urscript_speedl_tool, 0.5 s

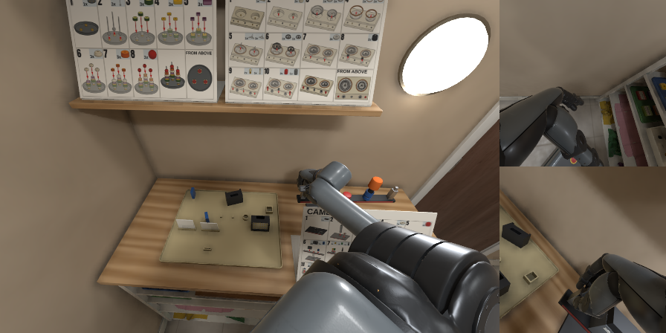R 215 576 497, 2 100 5, -16 -5 99, 13, tips 16 30 124, 25 60 125, 6 59 124, -14 43 56. L -358 931 -129, 41 60 69, 81 -59 3, 96, tips 17 13 122, 29 -106 123, 6 -107 125, -18 -107 121. Base. Head -40 42. Camera 1656, 0 67 74, 100 0 0

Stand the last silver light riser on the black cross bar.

speedl(in_tool([0.001, 0.001, 0.005, 0.00, 0.00, 0.00]), a=5) # right
rq_move(255) # right
set_thumb([0.000, -0.004, 0.000]) # right
set_index([0.000, 0.003, 0.000]) # right
set_middle([0.000, 0.003, 0.000]) # right
set_ring([0.000, 0.000, 0.000]) # right
speedl(in_tool([0.000, 0.000, 0.000, 0.00, 0.00, 0.00]), a=5) # left
rq_move(0) # left
set_thumb([0.000, 0.000, 0.000]) # left
set_index([0.000, 0.000, 0.000]) # left
set_middle([0.000, 0.000, 0.000]) # left
set_ring([0.000, 0.000, 0.000]) # left
set_base([0.000, 0.000, 0.000])
set_head([0.00, 0.00])
